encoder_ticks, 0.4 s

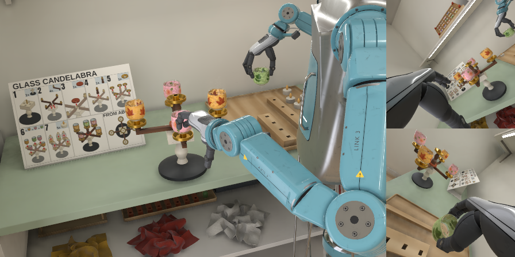R joints -29 33 55 120 69 -84 -30, 259 -500 213, 0 0 -100, 98 21 0, 50, tips 15 13 124, 24 78 125, 6 78 125. L joints 4 46 -24 134 45 -35 -2, 389 107 254, 38 -42 -83, -55 61 -56, 96, tips 15 12 123, 21 -106 124, 4 -106 125. Torso joints 419. Base. Camera 195 1049 763, 18 -88 -44, -98 -17 -8
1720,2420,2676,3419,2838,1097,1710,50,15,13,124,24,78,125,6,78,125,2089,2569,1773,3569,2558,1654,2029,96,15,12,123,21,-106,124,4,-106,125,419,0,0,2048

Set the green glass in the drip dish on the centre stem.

1848,2538,2528,3487,2775,1070,1955,36,16,24,123,24,72,125,6,73,124,2089,2570,1773,3569,2558,1655,2028,96,15,12,123,21,-106,124,4,-106,125,419,0,0,2048
